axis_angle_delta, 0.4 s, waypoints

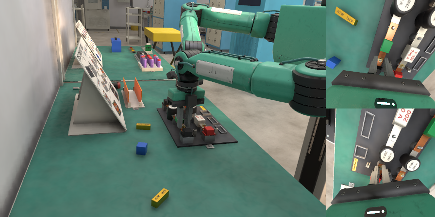R 528 -94 850, 0 0 -100, 86 52 0, 9. L 601 89 849, 1 -1 -100, -99 -16 -1, 18. Base. Camera 863 861 1229, -22 -90 -38, -97 22 4

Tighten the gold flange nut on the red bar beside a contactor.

right position: -0.1 0.0 -0.1; rotation: 0.00 0.12 0.99 0.5; gripper: 2.4
left position: 0.0 0.0 0.0; rotation: 0.11 0.33 -0.94 0.1; gripper: 0.2
base: 0.0 0.0 0.0
